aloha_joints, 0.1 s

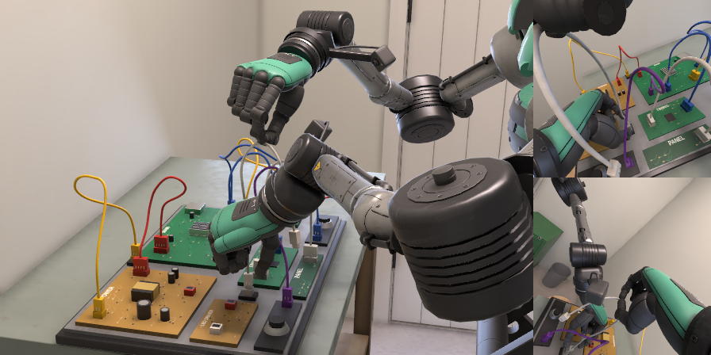R joints 55 23 -48 116 63 -57 -12, 435 118 239, 24 43 -87, 15 87 47, 0, tips 18 38 107, 20 51 108, 6 44 67, -10 41 59, -22 41 54. L joints 66 64 -81 129 34 -54 87, 451 111 69, 3 -36 -93, -100 -4 -1, 10, tips 15 -29 124, 15 -64 125, 6 -43 74, -10 -40 64, -21 -39 58. Torso joints 248. Base. Camera 183 1012 514, 25 -91 -32, -97 -26 0
[1.150, 1.126, -1.412, 2.250, 0.595, -0.946, 1.513, 0.10, 0.015, -0.029, 0.124, 0.015, -0.064, 0.125, 0.006, -0.043, 0.074, -0.010, -0.040, 0.064, -0.021, -0.039, 0.058, 0.953, 0.403, -0.831, 2.030, 1.101, -1.001, -0.208, 0.00, 0.018, 0.038, 0.107, 0.020, 0.051, 0.108, 0.006, 0.044, 0.067, -0.010, 0.041, 0.059, -0.022, 0.041, 0.054, 0.248, 0.000, 0.000, 0.000]

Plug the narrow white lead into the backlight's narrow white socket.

[1.157, 1.134, -1.408, 2.251, 0.618, -0.938, 1.495, 0.10, 0.015, -0.030, 0.124, 0.015, -0.064, 0.125, 0.006, -0.044, 0.074, -0.010, -0.040, 0.066, -0.021, -0.039, 0.060, 0.952, 0.404, -0.831, 2.029, 1.102, -1.001, -0.209, 0.00, 0.018, 0.042, 0.105, 0.019, 0.047, 0.106, 0.006, 0.044, 0.067, -0.010, 0.041, 0.059, -0.022, 0.041, 0.054, 0.248, 0.000, 0.000, 0.000]
